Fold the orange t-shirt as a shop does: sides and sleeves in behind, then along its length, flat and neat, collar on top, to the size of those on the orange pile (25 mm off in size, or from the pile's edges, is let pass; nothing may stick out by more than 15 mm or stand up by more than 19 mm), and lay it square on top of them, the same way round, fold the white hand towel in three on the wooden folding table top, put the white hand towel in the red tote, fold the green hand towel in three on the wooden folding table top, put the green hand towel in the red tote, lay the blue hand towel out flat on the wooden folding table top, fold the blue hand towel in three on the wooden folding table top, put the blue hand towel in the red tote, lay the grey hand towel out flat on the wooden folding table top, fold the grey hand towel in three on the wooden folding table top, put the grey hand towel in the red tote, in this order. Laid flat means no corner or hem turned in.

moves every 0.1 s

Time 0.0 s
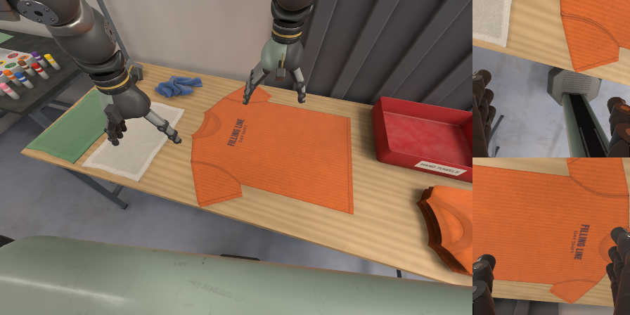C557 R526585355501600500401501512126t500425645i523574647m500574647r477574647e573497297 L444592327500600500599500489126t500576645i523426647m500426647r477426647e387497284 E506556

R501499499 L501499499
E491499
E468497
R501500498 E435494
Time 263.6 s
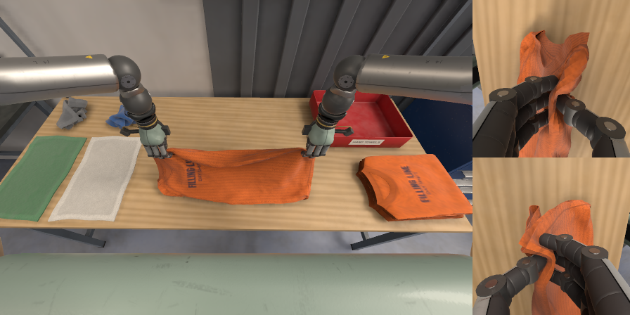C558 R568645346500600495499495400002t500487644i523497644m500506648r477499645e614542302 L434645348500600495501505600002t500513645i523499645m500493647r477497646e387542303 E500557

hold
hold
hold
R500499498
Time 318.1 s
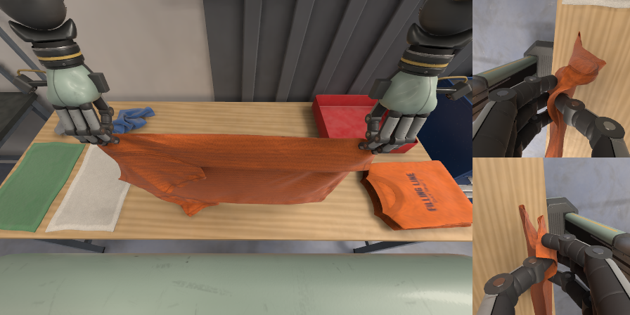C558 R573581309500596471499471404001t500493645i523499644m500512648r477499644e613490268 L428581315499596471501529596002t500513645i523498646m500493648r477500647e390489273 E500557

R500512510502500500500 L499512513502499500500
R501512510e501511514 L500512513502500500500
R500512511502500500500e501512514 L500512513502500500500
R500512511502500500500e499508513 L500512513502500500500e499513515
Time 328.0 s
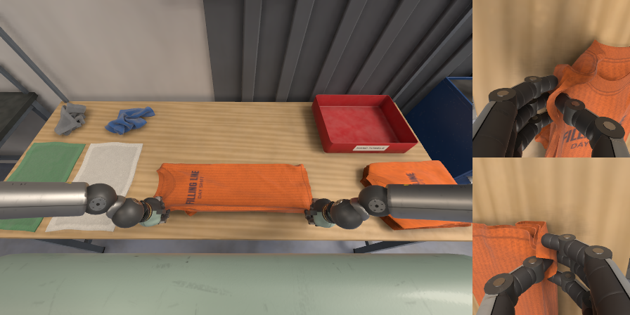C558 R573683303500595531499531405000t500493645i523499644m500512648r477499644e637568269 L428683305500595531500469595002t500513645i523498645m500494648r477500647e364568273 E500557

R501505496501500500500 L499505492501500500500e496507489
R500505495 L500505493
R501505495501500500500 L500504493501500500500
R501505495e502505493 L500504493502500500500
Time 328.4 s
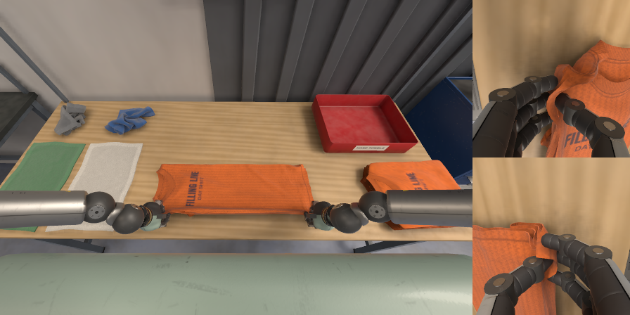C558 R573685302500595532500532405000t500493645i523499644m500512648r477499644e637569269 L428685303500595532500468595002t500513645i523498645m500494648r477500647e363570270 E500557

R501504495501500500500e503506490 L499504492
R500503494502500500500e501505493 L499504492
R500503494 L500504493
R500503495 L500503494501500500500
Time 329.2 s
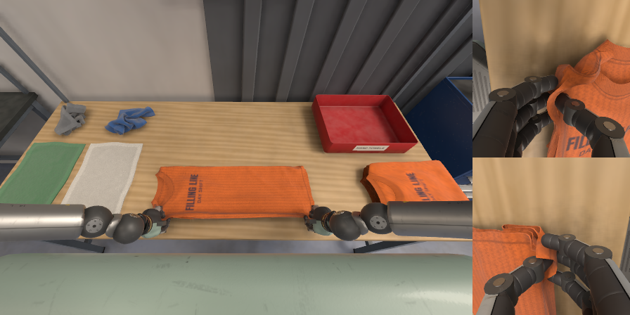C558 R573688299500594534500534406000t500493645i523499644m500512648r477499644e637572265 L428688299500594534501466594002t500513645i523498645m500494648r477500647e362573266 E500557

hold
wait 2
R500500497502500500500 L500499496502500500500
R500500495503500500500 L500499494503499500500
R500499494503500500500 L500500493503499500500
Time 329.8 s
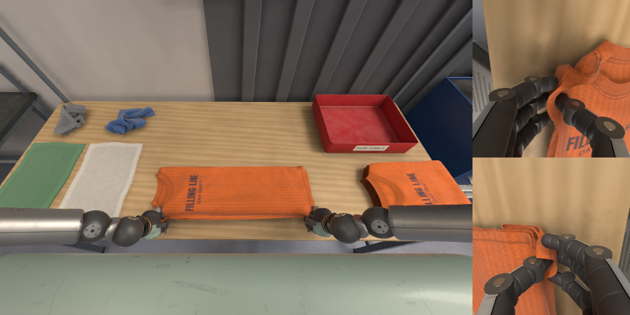C558 R573688298500594535500535406000t500493645i523499644m500512648r477499644e638572264 L428688298500593536500464593002t500513645i523498645m500494648r477500647e362573265 E500557

R501499495503500500500 L500500494503500500500
R501500494503500500500e502504490 L499500493503500500500e498504491
R500500495503500500500e502505489 L499499494e497504489
R500499497 L499499495502500500500
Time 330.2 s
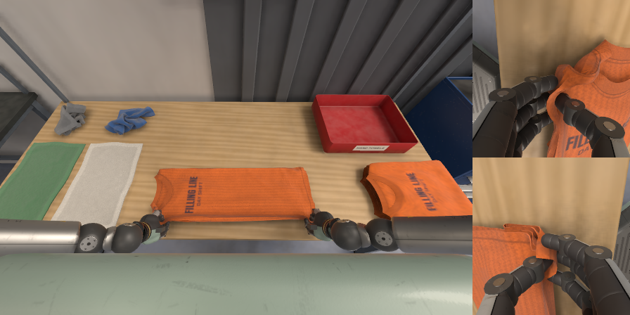C558 R573688297500592539500539408000t500493645i523499644m500512648r477499644e638574261 L428688295500592539500461592002t500513645i523498645m500494648r477500646e361574262 E500557

hold
hold
hold
hold
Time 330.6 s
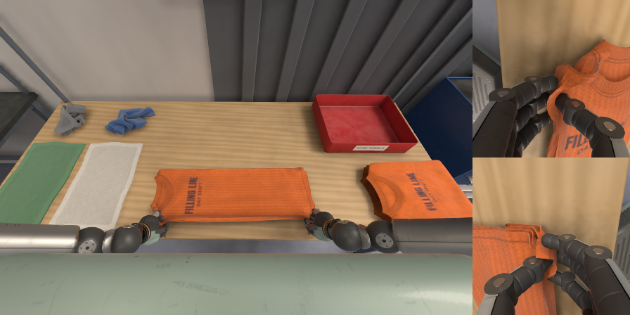C558 R573688297500592540500540408000t500493645i523499644m500512648r477499644e638574260 L428688295500592540500460592002t500513645i523498645m500494648r477500646e361575261 E500557

L500499499
Rr500498499
Rt500506496i500505502m500494497r500505501 L500499500t500491495i500498499m500504497r500499498
Rt500489500i500518503m500507499r500518503 L501499501499500500500t500506498i500484501m500489499r500485500
R499499499t500476501i500528503m500516499r500522502 Lt500518500i500479501m500478499r500472500
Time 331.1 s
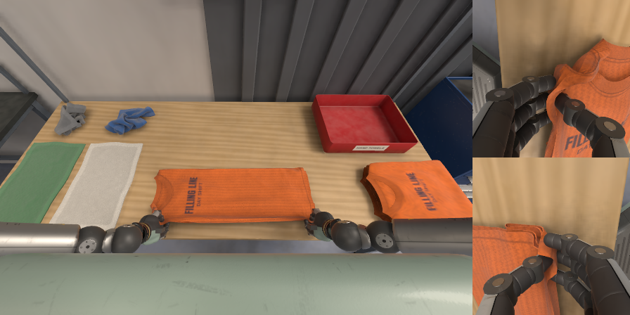C558 R573688297500592540500540408003t500492644i523504645m500513647r477505646e638574261 L428687296500592540500460592003t500513644i523494645m500492647r477496646e361575261 E500557

Rt500474501i500522501m500518499r500526501 L501499499t500521500i500482501r500475500
R499498498t500482500i500517500r500518500 L501498498t500515501i500483501m500485500r500482500
R499498497r500510500 L501498497r500492500
R500497496 L500497496i500494500
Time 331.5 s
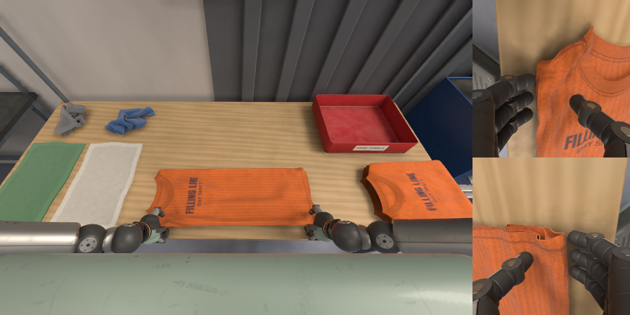C558 R573687296500592540500540408043t500469645i523529646m500529646r477529647e639574260 L428687295500592540500460592042t500531645i523472647m500471647r477471646e361574261 E500557

R500497496t500499500 L500497495499500500500
R500497495499500500500 L500497495i500499500
R500498495 L500497495499500500500
R500497495498500500500 L500497494498500500500
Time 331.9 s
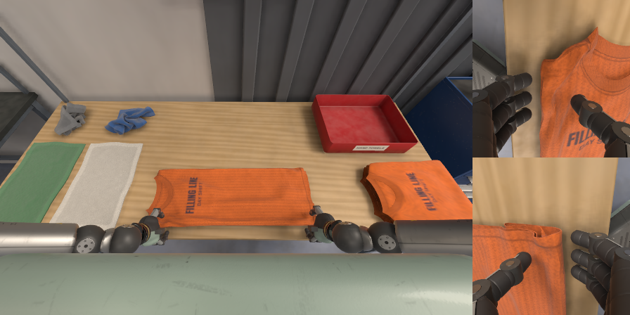C558 R573686295500592539500539408045t500468645i523531646m500530646r477530647e639573259 L428686293500592538500462592044t500532645i523470647m500470647r477470646e361574260 E500557

R500496493497500500500 L500496494497500500500
R500493494497500500500 L500493494497500500500
R499490494496500500500 L500490495497500499500
R499485495495500500500 L501486495495500499500
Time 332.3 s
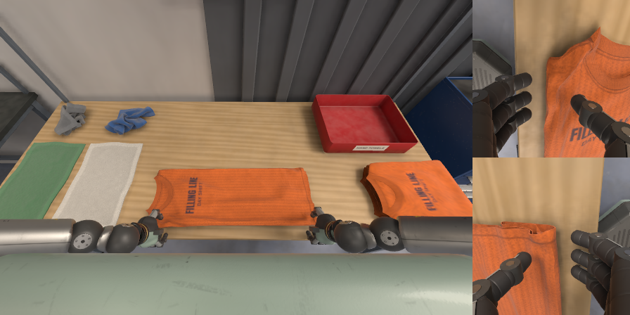C558 R573684292500594534500534406045t500468645i523531646m500530646r477530647e640571259 L428683291501594534500466594044t500532645i523470647m500470647r477470646e360571259 E500557

R499481497493500500500 L501481497492500500500
R500478502491500501500 L501478501491500500500
R500476507489500500500 L499476506490500500500
R500476511488500500500 L499476511488501501500
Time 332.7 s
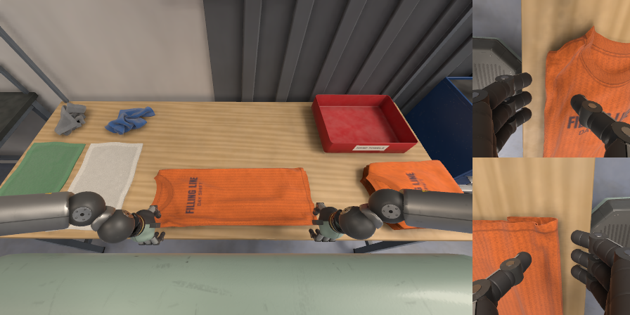C558 R572674293499597522500522403045t500468645i523531646m500530646r477530647e640566263 L429674292501597522500478597045t500532645i523470647m500470647r477470646e360567264 E500557

R500477515488500499500 L498477515487501501500
R501485510491500499500 L498485511491500501500
R501494503
hold
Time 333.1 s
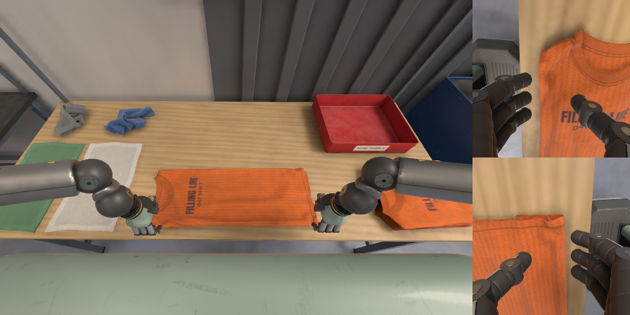C558 R573668296500599510500510401045t500468645i523531646m500530646r477530647e637564269 L428668295501600510500490600045t500532645i523470647m500470647r477470646e363564270 E500557

R499499498
L500499499
hold
R500500501 L500500502
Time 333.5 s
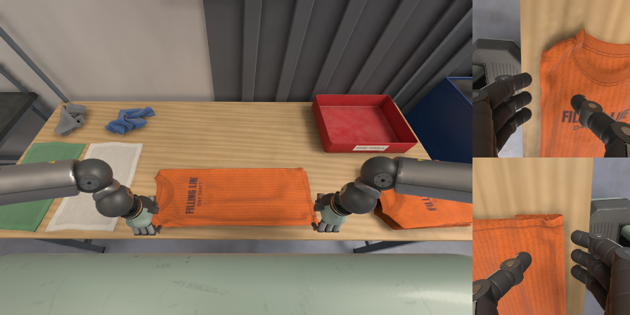C558 R573668297500599511500511401045t500468645i523531646m500530646r477530647e637564270 L428668296500599510500490599045t500532645i523470647m500470647r477470646e363565271 E500557

R500500502 L501500502
hold
hold
R498499499500501500500 L500499500
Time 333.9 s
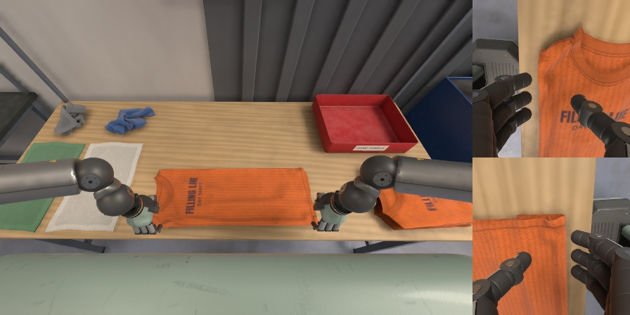C558 R573668297500599510500510401045t500468645i523531646m500530646r477530647e637564270 L428668296500600510500490600045t500532645i523470647m500470647r477470646e363565272 E500557

R489497501500504500500t500496500i500504500m500504500r500504500 L502497506499503500500t500504500i500496500m500496500r500496500
R479494503499507500500 L505494512499507500500
R472492505498511501500e478503536 L506493517499511501500
R469491506498514501500 L506492519498514501500
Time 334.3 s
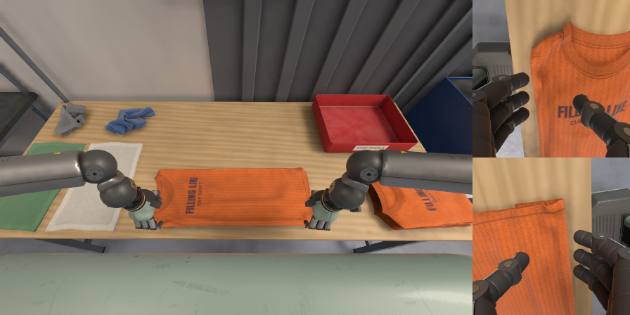C558 R565666299500600509490509401051t500465645i523534646m500534646r477533647e631566280 L430666301501600509510491599051t500535645i523466647m500467647r477467646e365564276 E500557

R466491505498516501500 L507491520498516501500
R464490505498516501500e466499541 L508490520499516501500e510493520
R463489505498516501500e460489544 L508489521499516501500
R464489506498516501500e459482541 L508490522498516501500
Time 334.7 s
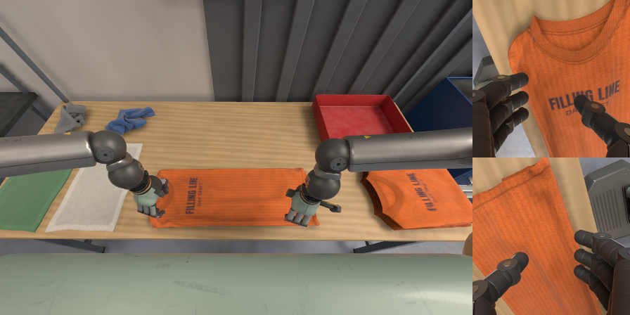C558 R552663301501600507469506405052t500464645i523534646m500534646r477534647e617564298 L433663309501600506531494595052t500535645i523466647m500466647r477466646e369562284 E500557

R464490506498516501500e457478537 L508490521498515501500
R463490506498516501500e457483531 L509490521498515500500
R463490506498516501500e459484526 L509490521498516500500
R463490505497516501500e461484522 L509490522499516501500
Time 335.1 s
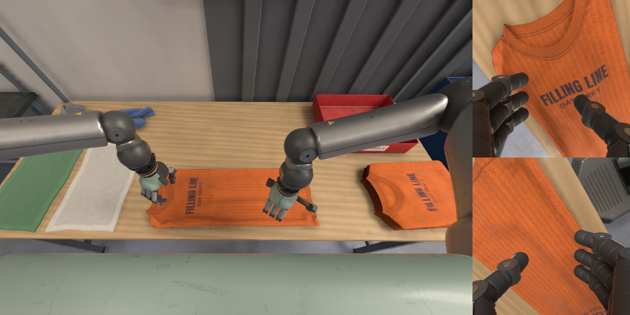C558 R534658304501600503445503417052t500464645i523534646m500534646r477534647e599556312 L437658320501600502555498584052t500535645i523466647m500466647r477466646e375559291 E500557

R462490506497516501500 L510490522499516501500e518490521
R461491506498516501500 L509491522498516501500e518484521
R460493506499516501500e460491513 L510493523499516501500e519487520
R459495505500516501500e456491511 L511495523500515500500
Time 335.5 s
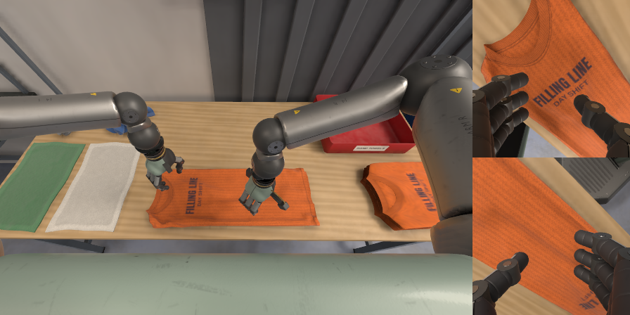C558 R517655307500600500426500432052t500464645i523534646m500534646r477534647e581552319 L441655330500600500574500568052t500535645i523466647m500466647r477466646e382554299 E500557

R457494505500516500500e457496509 L511495523500515500500
R456495504500516500500 L511495523501516500500
R456496505500516500500e458498504 L511496522501516500500e518496514
R455496505500516501500e455491502 L512495524500516500500
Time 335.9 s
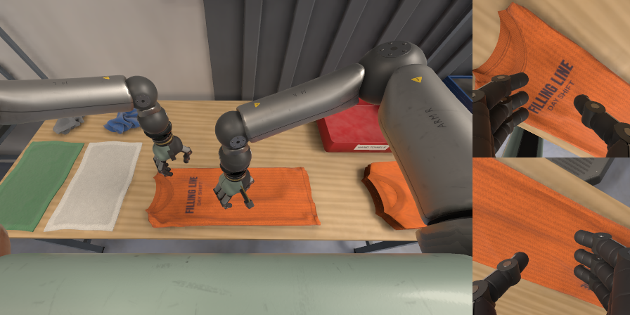C558 R498652310501600500412500452052t500464645i523534646m500534646r477534647e562550322 L446652341500600500587500548052t500535645i523466647m500466647r477466646e389552305 E500557

R456498505500516501500e457496500 L512498523500516500500
R457497505500515500500 L512498522501516500500
R457496505500515500500 L512496523501516500500
R457496505501516501500 L512496523500516500500
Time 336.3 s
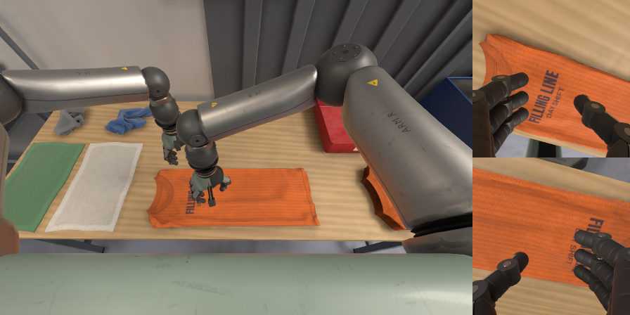C558 R480652313501600499404500471052t500464645i523534646m500534646r477534647e544551320 L450652350500600500596500528052t500535645i523466647m500466647r477466646e397551311 E500557

R460497504501516501500e462502492 L511496521500516500500
R462497503500515500500e461495489 L510496519501515500500
R465497503500513500500 L509497518501512500500
R471497503501509501500e473500490 L508498514500509500500
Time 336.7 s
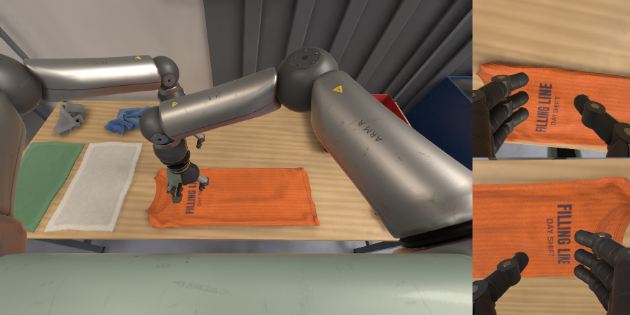C558 R462650315501600499400501495052t500464645i523534646m500534646r477534647e528550316 L455650359500600500600500506052t500535645i523466647m500466647r477466646e405549315 E500557

R483497502501505501500e483499494 L506497509
hold
hold
hold
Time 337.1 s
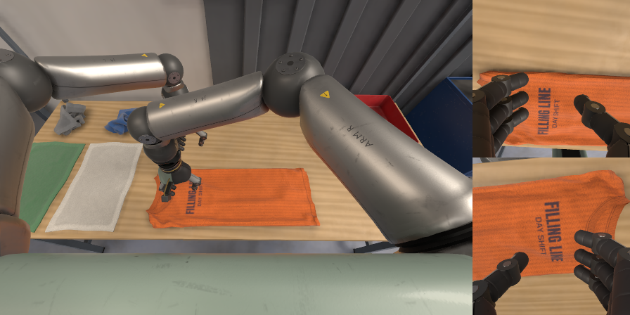C558 R456650316500600500400500501052t500464645i523534646m500534646r477534647e524550314 L456650363500600499600500500052t500535645i523466647m500466647r477466646e408549316 E500557

hold
hold
R501499498 L501499498
R502499498 L502499497
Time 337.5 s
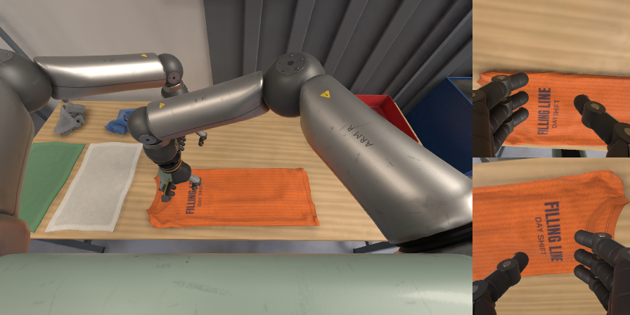C558 R456650316500600500400500501052t500464645i523534646m500534646r477534647e524550314 L456650363500600499600500500052t500535645i523466647m500466647r477466646e408549316 E500557

hold
hold
hold
B500498500
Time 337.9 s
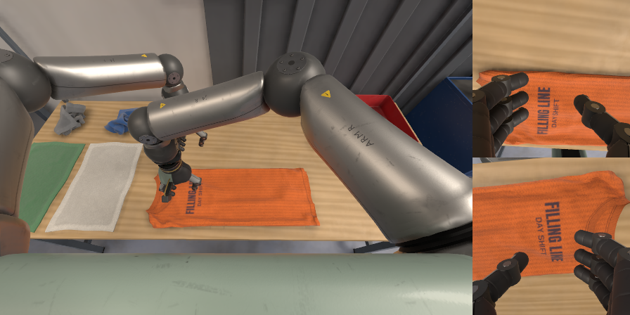C558 R456650316500600500400500501052t500464645i523534646m500534646r477534647e524550314 L457650362500600500600500500052t500535645i523466647m500466647r477466646e408549316 E500557

B498491500
B497480500
B495470500
L506497498 B493461500
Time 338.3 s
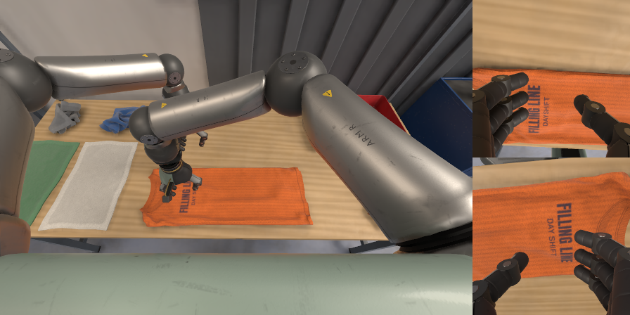C558 R458650315500600500400500501052t500464645i523534646m500534646r477534647e524550315 L458651362501600499600499500052t500535645i523466647m500466647r477466646e408549316 E500557

B492452500
B491445500
B490440501
R501499499 B489437501
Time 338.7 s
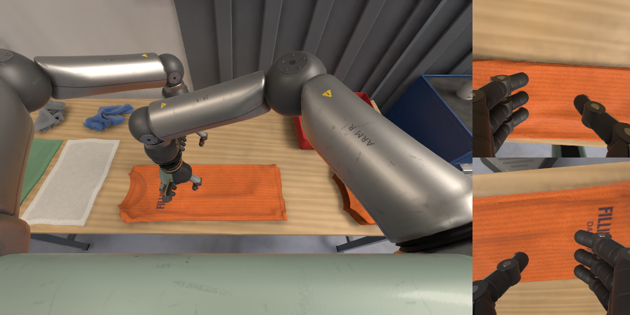C558 R457650316500600500400500501052t500464645i523534646m500534646r477534647e525550314 L457650362500600500600500500052t500535645i523466647m500466647r477466646e408549316 E500557

B489434500
B489434500
B490435500
B490437500
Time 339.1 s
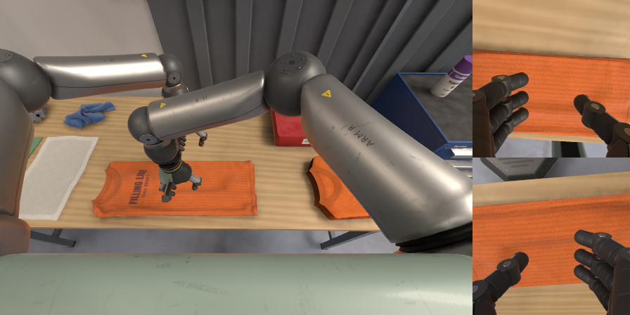C558 R456650316500600500400500501052t500464645i523534646m500534646r477534647e520550315 L456650362500600500600500500052t500535645i523466647m500466647r477466646e404549316 E500557

B490442500
B491448500
B493455500
B494463500
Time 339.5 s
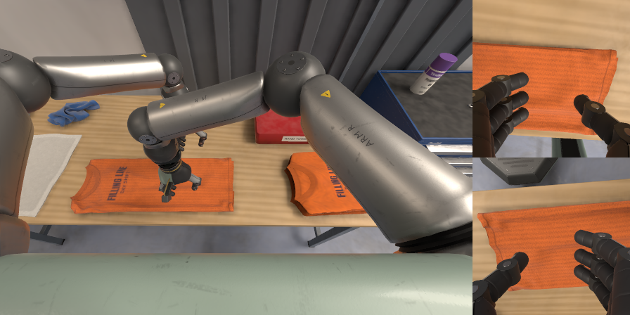C558 R456650316500600500400500501052t500464645i523534646m500534646r477534647e521550315 L456650362500600500600500500052t500535645i523466647m500466647r477466646e405549316 E500557

B495473501
B497483500
B499493500
hold
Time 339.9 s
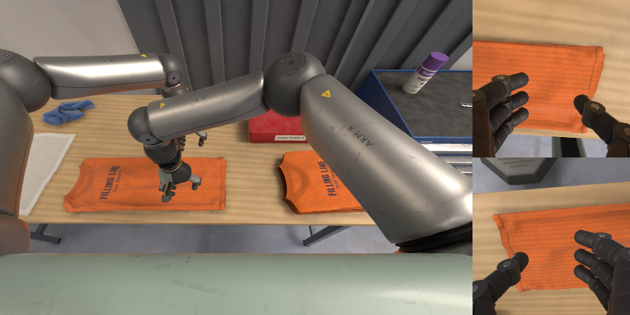C558 R456650316500600500400500501052t500464645i523534646m500534646r477534647e523550315 L456650362500600500600500500052t500535645i523466647m500466647r477466646e407549316 E500557

hold
hold
hold
hold
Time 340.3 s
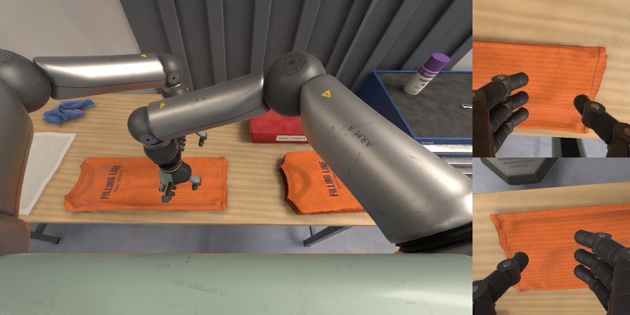C558 R457650316500600500400500501052t500464645i523534646m500534646r477534647e524550314 L457650362500600499600500500052t500535645i523466647m500466647r477466646e408549316 E500557

hold
hold
hold
hold
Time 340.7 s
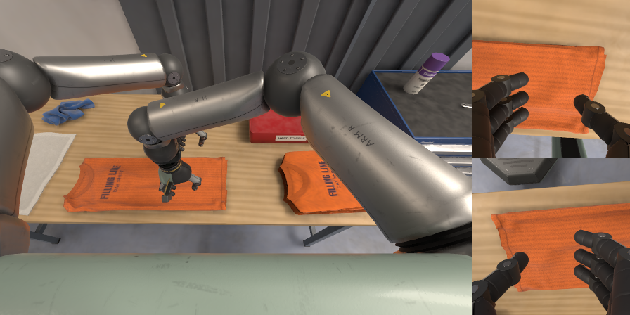C558 R456650316500600500400500501052t500464645i523534646m500534646r477534647e524550314 L456650362500600499600500500052t500535645i523466647m500466647r477466646e408549316 E500557

hold
R502503499e500504500 L502502499e503504502
R502509499e500511500 L502509499e502512501
R501517499e500519500 L501517499e502520501
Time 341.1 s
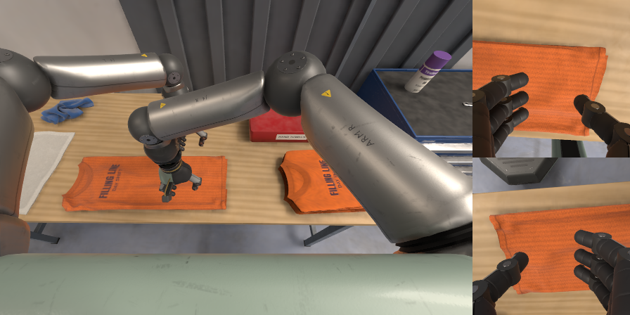C558 R456650316500600500400500501052t500464645i523534646m500534646r477534647e524548315 L457650363500600500600500500052t500535645i523466647m500466647r477466646e408548316 E500557

R500523499e499525500 L500523499e502525501
R500527499e499527499 L500527499e502527501
R501528499e499527499 L501528498e502527501
R501525499e500525500 L502525498e503526501
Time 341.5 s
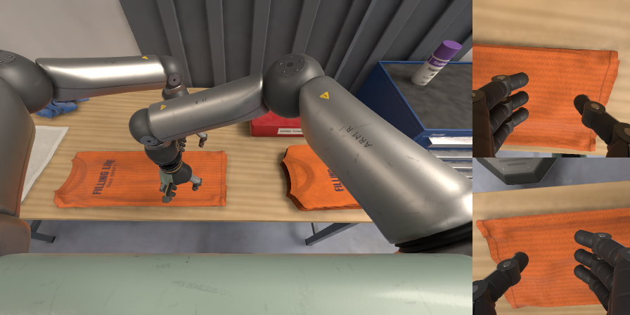C558 R456651316500600500400500501052t500464645i523534646m500534646r477534647e524551314 L456652362500600499600500500052t500535645i523466647m500466647r477466646e408550316 E500557

R501522498e500524500 L502522499e502524501
R502520498e500523500 L501520499e501522500
R501518499e500521500 L501517499e501521500
R501512499e500516500 L500512499e500517501
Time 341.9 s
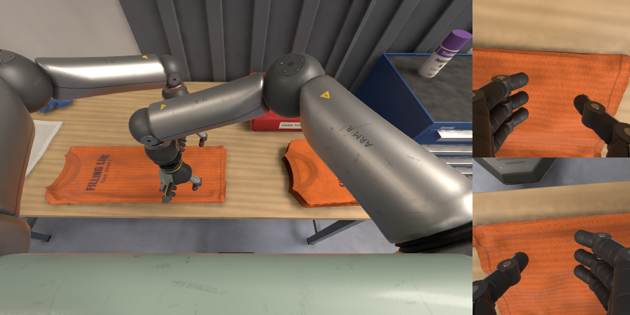C558 R456651316500600500400500501052t500464645i523534646m500534646r477534647e524549314 L457651362500600499600500500052t500535645i523466647m500466647r477466646e408548316 E500557

R501505499 Le501509500
L501499499
hold
hold
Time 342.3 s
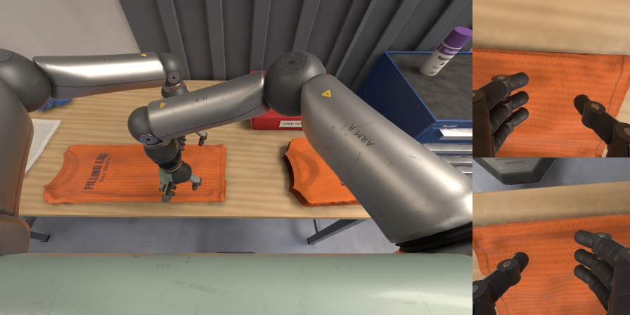C558 R456650316500600500400500501052t500464645i523534646m500534646r477534647e524550315 L456650362500600500600500500052t500535645i523466647m500466647r477466646e408549316 E500557

hold
R501504499 L501504499
R501508499 L501509499
R501513499 L502513499
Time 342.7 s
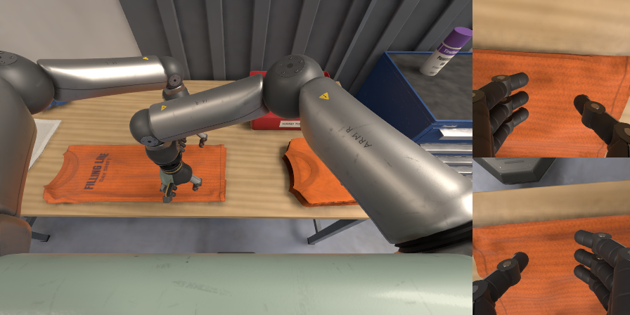C558 R457653316500600500400500501052t500464645i523534646m500534646r477534647e524551314 L457653363500600499600500500052t500535645i523466647m500466647r477466646e408550316 E500557

R501517499 L502516499
R502519499 L502519499
R502518500 L502518499
R501515499 L501514499501500500500
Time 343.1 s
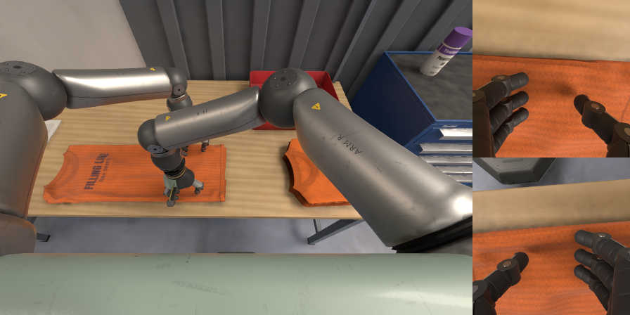C558 R457661316500600500400500501052t500464645i523534646m500534646r477534647e523556314 L457661362500600499600500500052t500535645i523466647m500466647r477466646e410555317 E500557

R501510499 L501510499
R501505499500499500500 L501505499
hold
hold
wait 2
